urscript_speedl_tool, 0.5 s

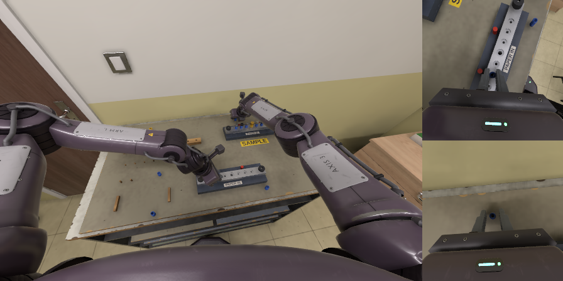R 156 583 680, -10 81 58, 99 0 17, 28. L 31 543 269, 45 87 21, 42 0 -91, 14. Base. Head -2 50. Camera 623, 0 77 64, 100 0 0

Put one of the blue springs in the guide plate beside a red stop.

speedl(in_tool([-0.006, -0.001, 0.008, 0.00, 0.01, 0.00]), a=5) # right
rq_move(189) # right
speedl(in_tool([-0.003, 0.001, 0.003, 0.00, 0.00, 0.00]), a=5) # left
rq_move(255) # left
set_base([0.000, 0.000, 0.000])
set_head([0.00, 0.00])
